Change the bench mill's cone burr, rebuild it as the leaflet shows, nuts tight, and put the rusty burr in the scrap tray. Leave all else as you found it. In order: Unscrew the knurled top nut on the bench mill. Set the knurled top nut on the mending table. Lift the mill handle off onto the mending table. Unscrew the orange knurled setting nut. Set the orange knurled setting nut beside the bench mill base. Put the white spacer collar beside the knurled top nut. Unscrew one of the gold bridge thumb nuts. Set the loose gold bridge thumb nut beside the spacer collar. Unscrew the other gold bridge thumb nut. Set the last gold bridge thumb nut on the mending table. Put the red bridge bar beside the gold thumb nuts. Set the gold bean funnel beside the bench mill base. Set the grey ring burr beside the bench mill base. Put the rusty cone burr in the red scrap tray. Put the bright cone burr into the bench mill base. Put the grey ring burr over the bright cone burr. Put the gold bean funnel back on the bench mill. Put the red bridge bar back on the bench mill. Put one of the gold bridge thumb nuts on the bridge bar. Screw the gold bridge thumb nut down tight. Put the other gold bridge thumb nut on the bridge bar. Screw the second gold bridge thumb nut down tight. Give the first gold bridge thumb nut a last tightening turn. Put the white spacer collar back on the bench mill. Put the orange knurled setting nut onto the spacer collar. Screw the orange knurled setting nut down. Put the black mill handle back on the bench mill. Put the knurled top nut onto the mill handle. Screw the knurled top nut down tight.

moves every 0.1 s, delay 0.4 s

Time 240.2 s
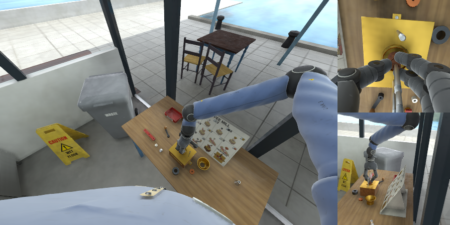C551 R525706338500600500429500430002t500486676i515510678m485510678e620570341

R498467499
R499457499e505469499
R499449500e506460499
R499443502e506456497
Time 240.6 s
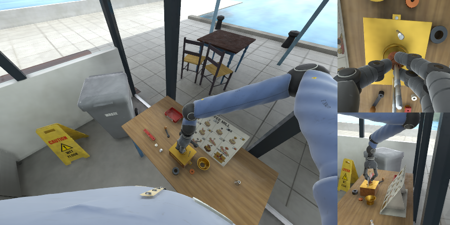C551 R525702338500600500429500430002t500486676i515510678m485510678e620568341

R498445506e506458496
R495462527e500470498
R491486550e493488503
R490506560e487503507
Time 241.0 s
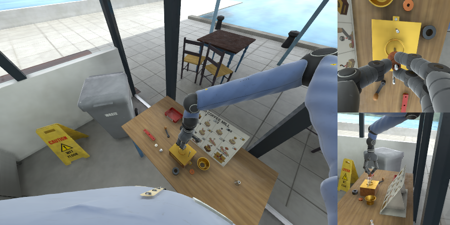C551 R525683338500600500429500430002t500486676i515510678m485510678e622554341

R491508562
R491514559
R491516557
R491517557e477512511
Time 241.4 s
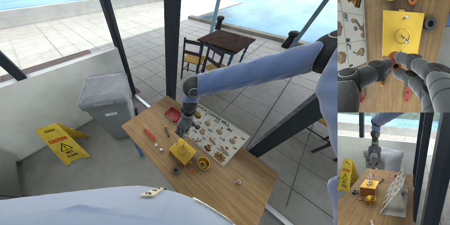C551 R523671353500600500429500430002t500486676i515510678m485510678e621542342

R491519557
R491521558
R491523557
R492524556
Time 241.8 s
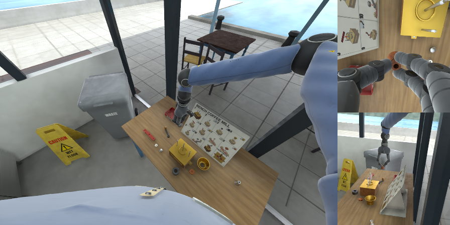C551 R520678377500600499429499430002t500486676i515510678m485510678e613546345

R492526554e461521513
R492528554e457522511
R491530552
R492531547
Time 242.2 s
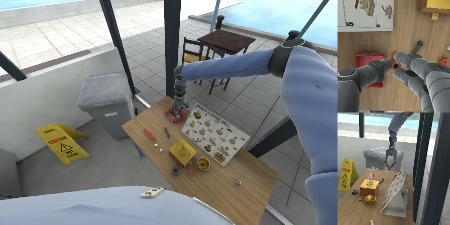C551 R517686401500600498429498430002t500486676i515510678m485510678e601552350

R494533540
R496531531
R497528521
R498522511
